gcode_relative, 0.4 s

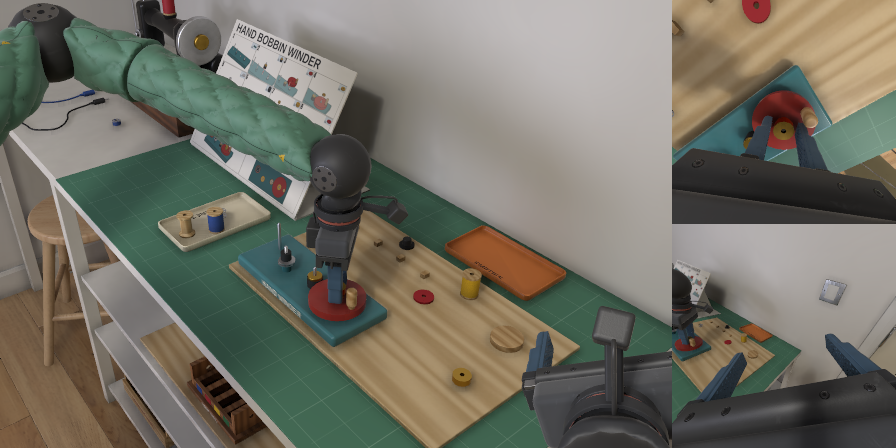R 626 -396 300, 89 42 -17, 45 -79 43, 110. L 714 39 63, 0 0 -100, -81 -58 0, 33. Camera 129 -547 716, 59 60 -54, 71 -70 1

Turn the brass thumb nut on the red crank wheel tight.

T1 G91 G1 X-0.3 Y-0.2 Z0.1
T2 G91 G1 X0.7 Y-0.7 Z-0.3 A-0.2 B0.1 C-20.3 S14.3
